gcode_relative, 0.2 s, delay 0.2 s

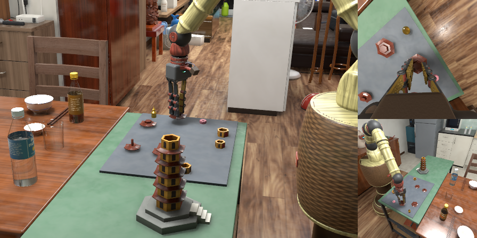R 627 -270 62, 0 0 -100, -54 -84 0, 25. Base. Camera 337 1301 649, 17 -92 -37, -98 -19 2

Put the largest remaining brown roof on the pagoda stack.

G91 G1 X-7.0 Y42.1 Z17.0 A0.0 B-0.2 C0.3 S18.1
